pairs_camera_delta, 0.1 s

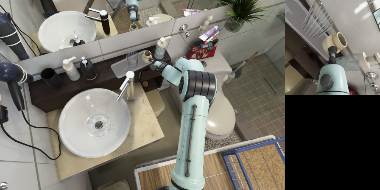R 44 -209 1001, -65 -57 50, 24 -79 -57, 0. Camera 1070, 5 -40 -92

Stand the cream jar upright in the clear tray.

position x=-16 y=-22 z=+20 rotation rx=-0.1 ry=+1.0 rz=+2.3
